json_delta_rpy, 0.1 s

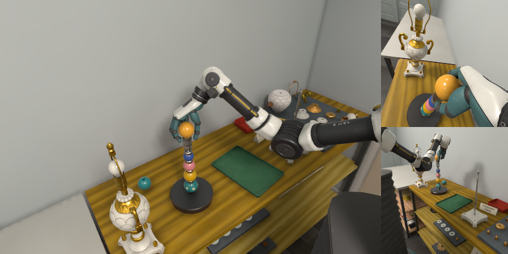R 584 -276 311, -12 23 -97, 89 45 0, 40, tips 16 19 124, 24 74 125, 6 74 125, -10 41 58, -22 41 53. Base. Camera 302 373 855, 31 -75 -58, -94 -34 -6

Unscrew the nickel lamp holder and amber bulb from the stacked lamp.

{"arm": {"position": {"x": 0.1, "y": -0.4, "z": -0.8}, "rotation": {"roll": 0.0, "pitch": 0.1, "yaw": -11.6}, "grip": 0.47, "thumb": {"thumb_x": -0.6, "thumb_y": 1.5, "thumb_z": 0.1}, "ring": {"ring_x": 0.1, "ring_y": -0.6, "ring_z": 4.3}, "little": {"little_x": 0.8, "little_y": -0.9, "little_z": 3.3}}}
